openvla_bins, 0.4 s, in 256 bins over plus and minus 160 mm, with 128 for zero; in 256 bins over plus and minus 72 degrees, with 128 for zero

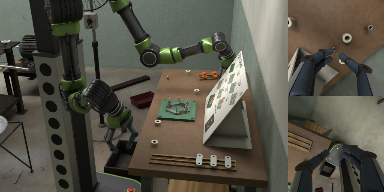R -80 181 1277, 3 90 44, -94 17 -29, 33, tips 0 -26 145, 12 24 146, -12 24 146. L 433 -72 1831, 2 90 43, 92 -19 35, 15, tips 0 17 146, 12 -15 147, -12 -16 147. Base. Camera 820, -3 -90 -44

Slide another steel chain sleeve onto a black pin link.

128 128 128 128 128 128 65 128 128 128 128 128 128 128 128 128 125 147 137 129 129 128 30 128 128 128 128 128 128 128 128 128 128 128 128
